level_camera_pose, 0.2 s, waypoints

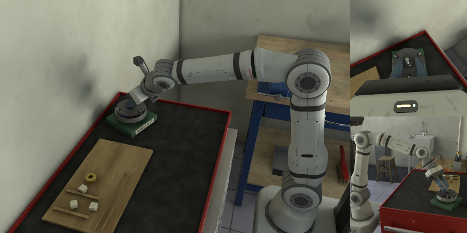R -141 614 860, -52 74 43, 64 0 77, 33. Base. Camera 708, 0 62 78, 100 0 0
R465653465448574543564500577033 B500500500

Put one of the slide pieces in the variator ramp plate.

R467650462448574542563500577033
